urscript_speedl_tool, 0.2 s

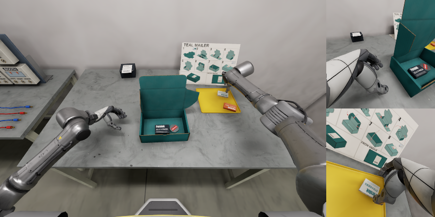R 446 589 709, 0 100 0, 34 0 94, 66, tips 12 10 134, 26 92 136, 7 92 135, -11 44 72. L -221 565 396, 57 82 -4, -6 0 -100, 60, tips 12 -13 134, 25 -89 136, 6 -89 135, -12 -89 131. Base. Head 0 49. Camera 670, 0 76 65, 100 0 0

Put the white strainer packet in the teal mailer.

speedl(in_tool([0.007, 0.003, 0.064, 0.00, 0.00, 0.00]), a=5) # right
rq_move(91) # right
set_thumb([0.000, 0.000, 0.000]) # right
set_index([0.000, 0.000, 0.000]) # right
set_middle([0.000, 0.000, 0.000]) # right
set_ring([0.000, 0.000, 0.000]) # right
speedl(in_tool([0.000, 0.000, 0.000, 0.00, 0.00, 0.00]), a=5) # left
rq_move(107) # left
set_thumb([0.000, 0.000, 0.000]) # left
set_index([0.000, 0.000, 0.000]) # left
set_middle([0.000, 0.000, 0.000]) # left
set_ring([0.000, 0.000, 0.000]) # left
set_base([0.000, 0.000, 0.00])
set_head([0.00, 0.00])
